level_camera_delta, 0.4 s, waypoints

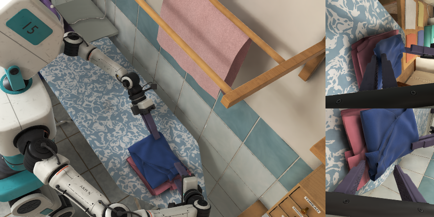R 245 1280 621, -19 57 80, -13 -82 56, 67. L 152 1268 783, 49 62 -61, 39 -78 -48, 9. Base. Camera 1361, 12 80 59, 99 -14 0

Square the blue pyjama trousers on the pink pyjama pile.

R502503496499500500501 L504493504500504500499 B500500500
